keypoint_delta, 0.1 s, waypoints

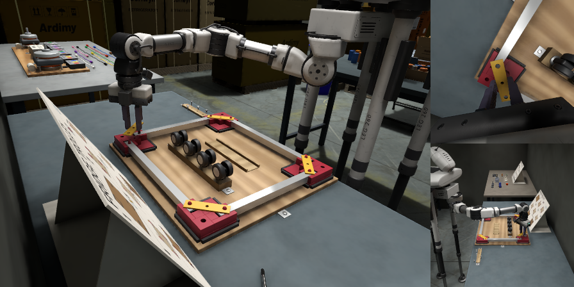R -226 349 792, 0 100 0, 99 0 -16, 23. Base. Camera 420, 2 45 89, 100 -5 0

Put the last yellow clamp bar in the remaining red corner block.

R500514501523500494477500502 B500500500
